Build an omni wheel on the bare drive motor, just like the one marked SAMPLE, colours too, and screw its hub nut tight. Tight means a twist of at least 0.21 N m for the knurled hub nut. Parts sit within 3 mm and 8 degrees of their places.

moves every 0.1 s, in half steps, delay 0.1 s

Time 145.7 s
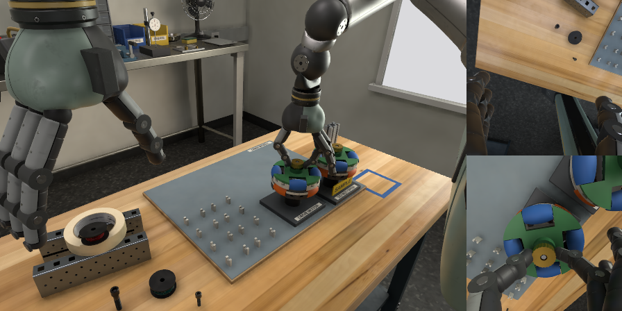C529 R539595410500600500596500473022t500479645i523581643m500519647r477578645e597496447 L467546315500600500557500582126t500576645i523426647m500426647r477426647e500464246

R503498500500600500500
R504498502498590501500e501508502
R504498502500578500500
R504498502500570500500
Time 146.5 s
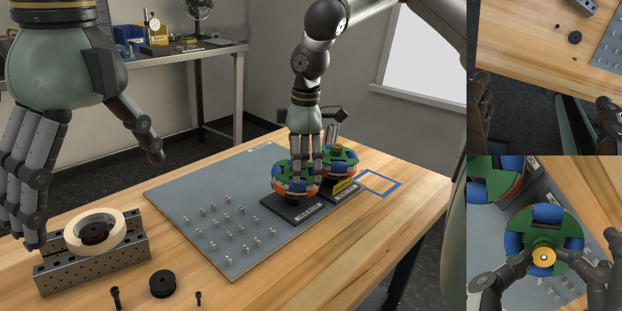C529 R539595410500600500503500400022t500479644i523579644m500519647r477578645e598499448 L467546315500600500557500582126t500576645i523426647m500426647r477426647e500463246

R503498500500540500500
R503498500502534499500
R503496500502534499500e497494497
R503498500500534500500e500486494
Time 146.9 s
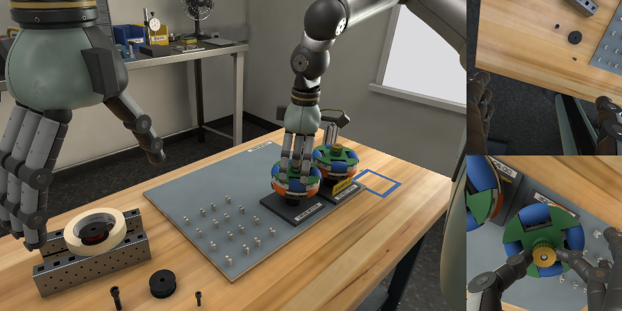C529 R539595410500600500469500405022t500479644i523579644m500519647r477578645e597500448 L467546315500600500557500582126t500576645i523426647m500426647r477426647e500463246

R503498500500532500500e501480492
R504496499500524500500
R504496499500516500500
R503498500500512500500
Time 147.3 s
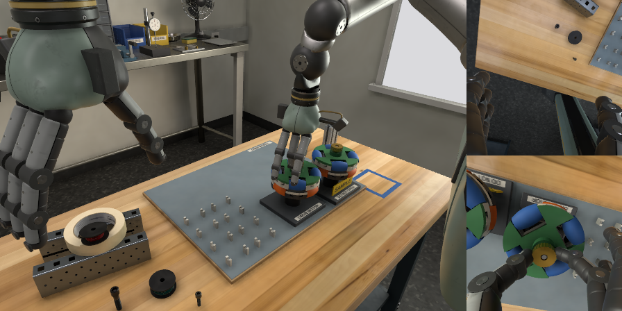C529 R539595410500600500449500414022t500479644i523579644m500519647r477578645e598497447 L467546315500600500557500582126t500576645i523426647m500426647r477426647e500464246

R503498500500512500500
R504496499501512502500
R503498500501512502500
R503498500502512499500
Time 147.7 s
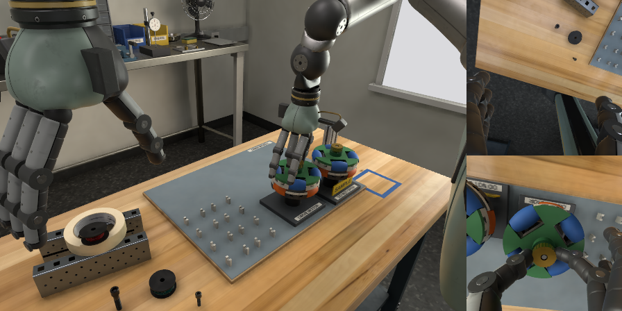C529 R539595410500600500442500419022t500479644i523579644m500519647r477578645e598497447 L467546315500600500557500582126t500576645i523426647m500426647r477426647e500464246

R503496500502512499500
R503498500500512500500
R503498500500512500500
R503498500500498500500
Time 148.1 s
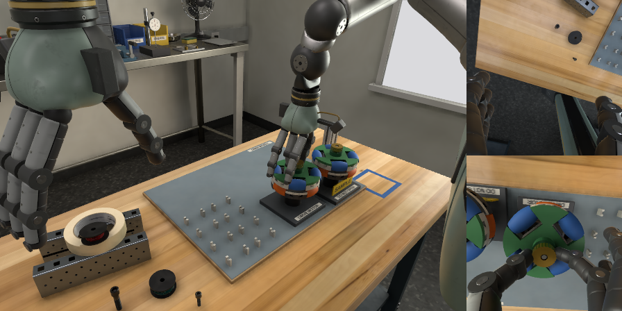C529 R539595410500600500436500424022t500479644i523579644m500519647r477578645e598498447 L467546315500600500557500582126t500576645i523426647m500426647r477426647e500464246

hold
hold
hold
hold
R503498500500512500500
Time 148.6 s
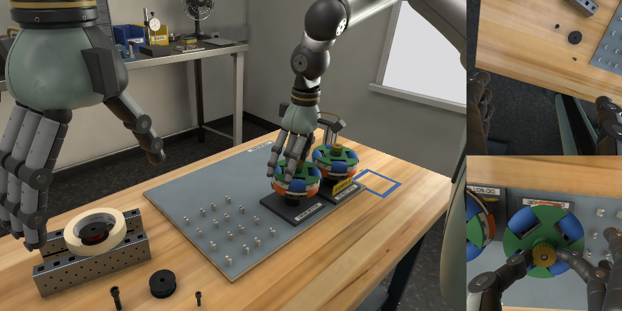C529 R539595410500600500437500423022t500479644i523579644m500519647r477578645e598498447 L467546315500600500557500582126t500576645i523426647m500426647r477426647e500464246

R503498500500524500500
R503498500500528500500
R502498499500524500500t500527487i500499501m500459475
R502498499500516500500
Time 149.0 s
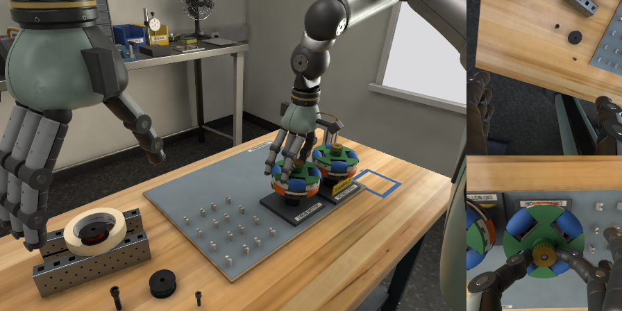C529 R539595410500600500427500431022t500479644i523579644m500519647r477578645e598498448 L467546315500600500557500582126t500576645i523426647m500426647r477426647e500464246

R503498500500494500500
hold
hold
hold
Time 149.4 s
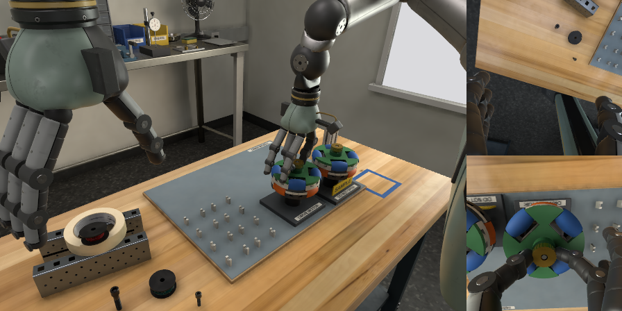C529 R539595410500600499427500432022t500479644i523578645m500519647r477578645e598499448 L467546315500600500557500582126t500576645i523426647m500426647r477426647e500464246

hold
Rt500517494m500473488
Rt500503499m500495499
Rt500499500m500500501
R502496499m500500499
R502480499t500499500m500499499
R502460499t500499500m500500499e511468488
R505442503t500496500m500502500e523450481
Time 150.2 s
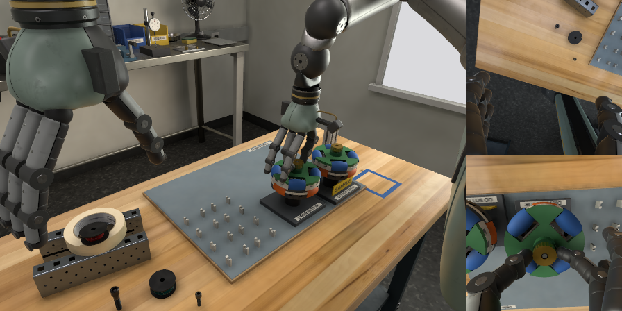C529 R539593410500600499426500432027t500477645i523578645m500522647r477578645e598498448 L467546315500600500557500582126t500576645i523426647m500426647r477426647e500464246

R509434511t500492500i500511494m500508500r500511494e531456484
R516428525t500489500i500514492m500510500r500514492e545460485
R523430539t500488500i500514492m500511499r500514492e552462484
R526442543t500487500i500513491m500511499r500513491e551474488
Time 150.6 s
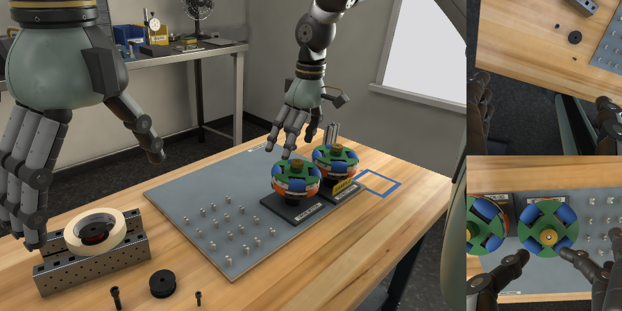C529 R540580413500600500426500432040t500471645i523586641m500528647r477586641e606488444 L467546315500600500557500582126t500576645i523426647m500426647r477426647e500464246

R524460537503500500500t500489500i500511492m500510500r500511492
R514480522t500494500i500508493r500508494
R504494507t500497500
Ri500502498
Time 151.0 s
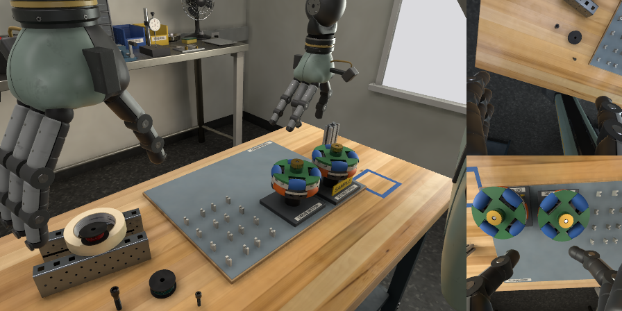C529 R545570421499600500426500432063t500459645i523601631m500540647r477601631e615485442 L467546315500600500557500582126t500576645i523426647m500426647r477426647e500464246

Ri500502498r500501499
R503498497500500500500
hold
Rr500502498
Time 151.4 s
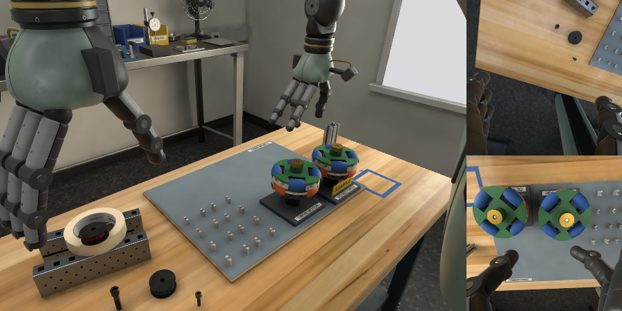C529 R545571421500600501426500432065t500458645i523599633m500541647r477601630e615485442 L467546315500600500557500582126t500576645i523426647m500426647r477426647e500464246

Ri500503498
hold
Ri500504496
hold
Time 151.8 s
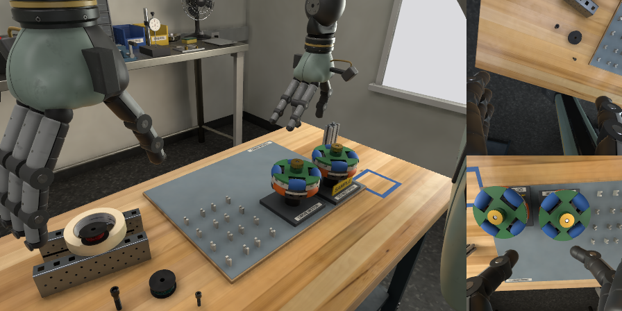C529 R545570421500600500426500432065t500458645i523600632m500541647r477601631e615485442 L467546315500600500557500582126t500576645i523426647m500426647r477426647e500464246

hold
hold
hold
hold
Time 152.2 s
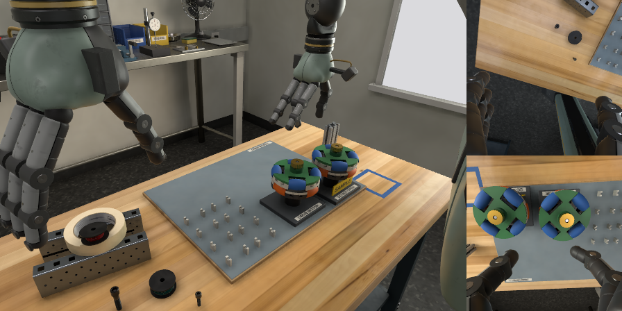C529 R545570421500600500426500432065t500458645i523602629m500541647r477601631e615485442 L467546315500600500557500582126t500576645i523426647m500426647r477426647e500464246

hold
hold
hold
hold
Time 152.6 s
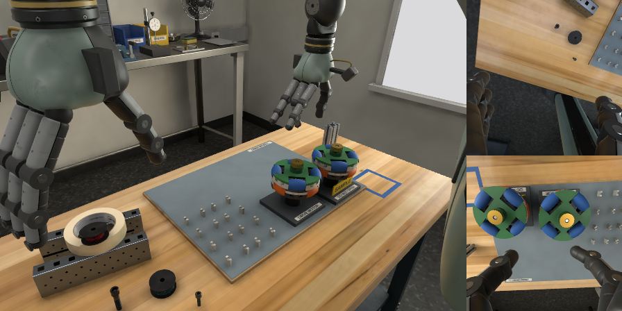C529 R545570421500600500426500432065t500458645i523602629m500541647r477601631e615485442 L467546315500600500557500582126t500576645i523426647m500426647r477426647e500464246

done
